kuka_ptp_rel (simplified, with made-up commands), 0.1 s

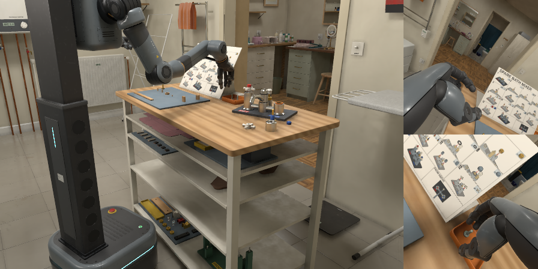R joints 15 13 3 94 16 -72 -6, 613 -308 941, -1 -1 -100, 99 14 -1, 43, tips 17 17 124, 26 76 125, 6 76 125, -13 40 67. L joints 0 71 -2 96 131 -37 12, 587 358 1109, 19 -91 -38, -98 -21 0, 19, tips 17 -22 124, 26 -71 125, 6 -44 75, -13 -40 67. Torso joints 779. Base. Camera -808 -1314 1288, 73 60 -34, 63 -78 -1

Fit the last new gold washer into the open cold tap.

R: PTP_REL {A1 -0.17, A2 0.40, A3 -3.38, A4 1.05, A5 -0.01, A6 0.14, A7 2.26}
L: PTP_REL {A1 -0.19, A2 0.06, A3 0.11, A4 0.19, A5 0.03, A6 0.10, A7 -0.01}
